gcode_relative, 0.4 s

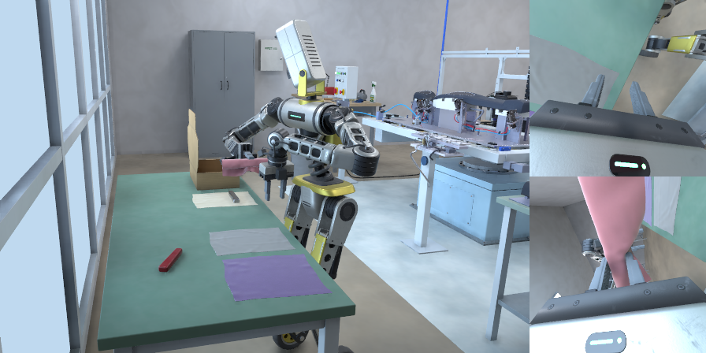R 331 23 194, 27 96 0, 0 0 -100, 28. L 348 226 118, -4 -14 -99, -99 10 2, 46. Base. Camera 1180 1539 580, -50 -83 -25, -86 51 2

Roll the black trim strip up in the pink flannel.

T1 G91 G1 X-4.2 Y-15.1 Z-4.7 A-7.2 B0.0 C0.9 S21.3
